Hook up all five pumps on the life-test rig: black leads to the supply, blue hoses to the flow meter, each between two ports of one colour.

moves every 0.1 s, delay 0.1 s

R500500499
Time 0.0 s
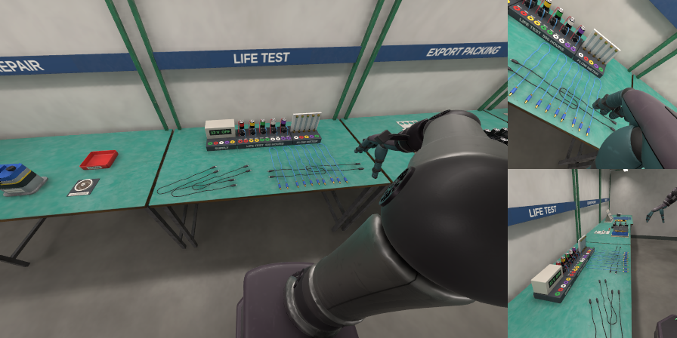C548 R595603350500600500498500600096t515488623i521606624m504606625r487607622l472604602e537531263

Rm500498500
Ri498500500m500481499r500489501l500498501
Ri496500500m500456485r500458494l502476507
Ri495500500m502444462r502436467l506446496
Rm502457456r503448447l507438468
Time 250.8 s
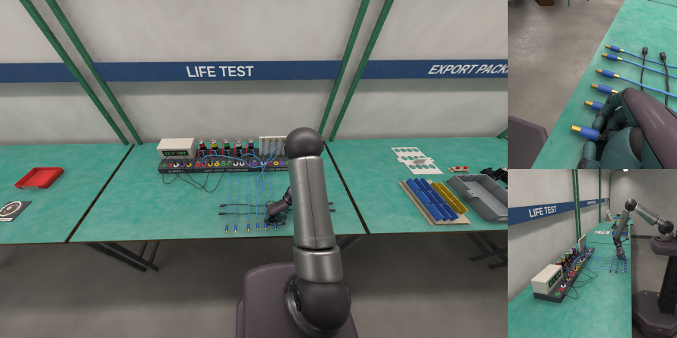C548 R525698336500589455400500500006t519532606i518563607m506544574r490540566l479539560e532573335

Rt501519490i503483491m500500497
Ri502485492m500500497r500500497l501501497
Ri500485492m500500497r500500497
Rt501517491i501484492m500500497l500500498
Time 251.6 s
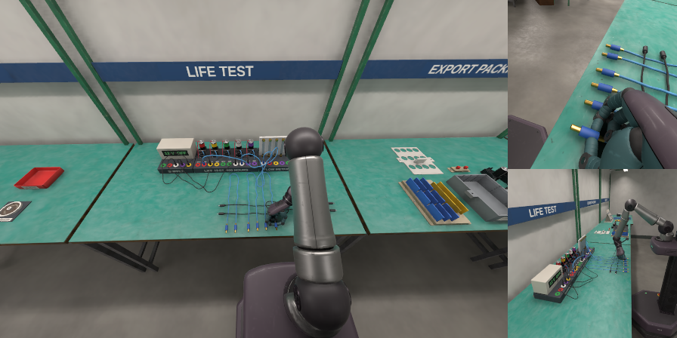C548 R525699336501589455400500500000t519537605i519558606m506544566r491540559l479540554e532574335

R500496499
R500488499
R500477499m500501498r499501499l500501499
R500466499t501515492i503486492r499501498l500501498
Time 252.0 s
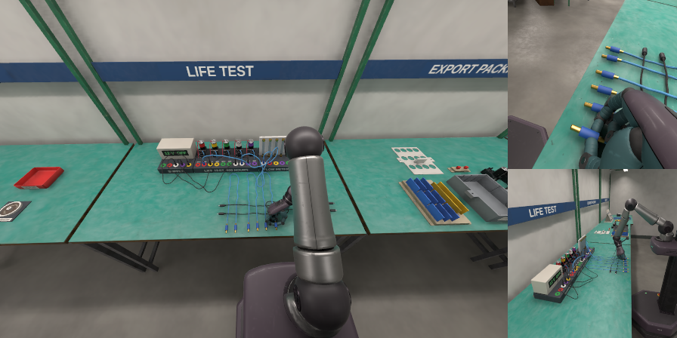C548 R525696335501589455400501500000t519537605i519558607m507544564r491541557l479541552e531572334

R500456499t500510494i502490494m500501498
R500453499t500507496i502493496r500501498e499467474
R500465499r500502499
Rt500508496
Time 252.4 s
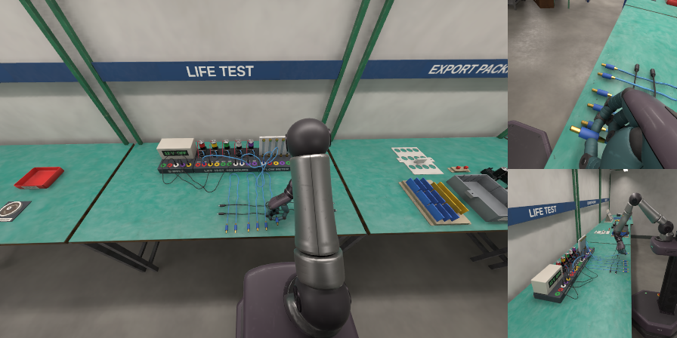C548 R525682336501589455400501500001t518536605i519558607m507545562r490542555l478542550e530562327

hold
hold
hold
R502491506507500501500
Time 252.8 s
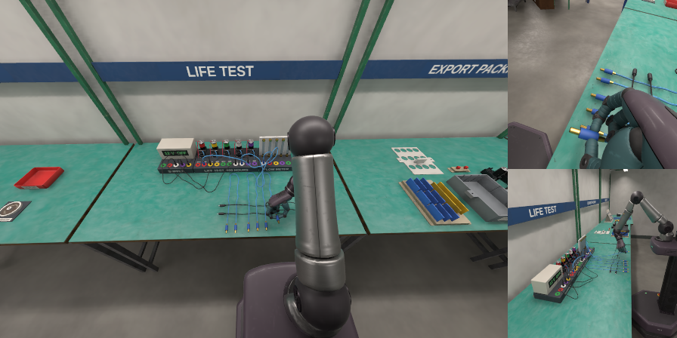C548 R525680336501589455400501500001t518536606i520558607m507545562r490543555l478542550e530559324

R502483514515499501500
R503478521520499502500
R503479525522498502500
R504482528522498502500
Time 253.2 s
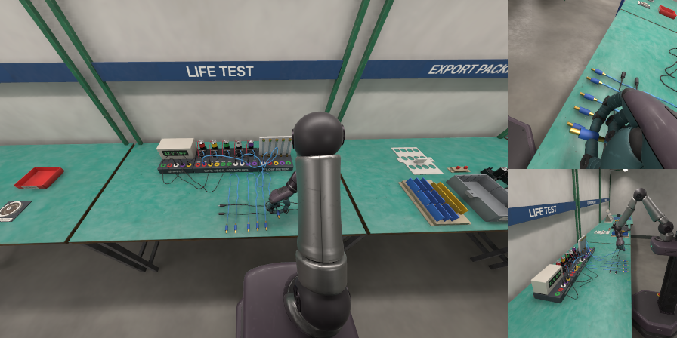C548 R526675342500595470400500499001t518536606i520558607m507545562r490543555l478542550e531554320

R505484531522498502500
R506486533522498503500
R506488536522498503500
R505490538522499503500t502509496m500500501r500500501l500500501
